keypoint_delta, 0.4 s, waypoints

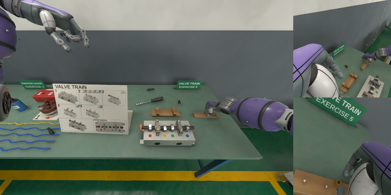R 422 545 439, 1 100 4, 29 -4 96, 11, tips 18 29 106, 17 65 108, 7 44 74, -10 40 66. L -224 87 345, 49 77 -40, -64 0 -77, 25, tips 15 -19 125, 15 -75 125, 6 -43 74, -10 -40 66. Base. Head 0 42. Camera 576, 0 67 74, 100 0 0

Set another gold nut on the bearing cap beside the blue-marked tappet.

R500517507501500505508501493t500500500i500500500m500500500r500500500 L500500500503500503497500497t500500500i500500500m500500500r500500500 B500500500 E500500
